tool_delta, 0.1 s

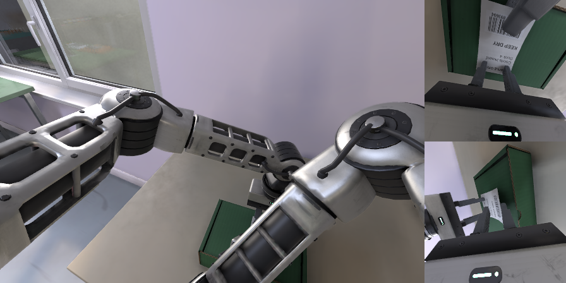R 104 461 188, 53 63 56, -23 75 -63, 25. L 139 479 272, -2 100 -5, -94 0 34, 36. Base. Camera 569, 0 62 79, 100 0 0

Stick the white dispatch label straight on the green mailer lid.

R500501499500500500500 L499501505500500500500 B500500500
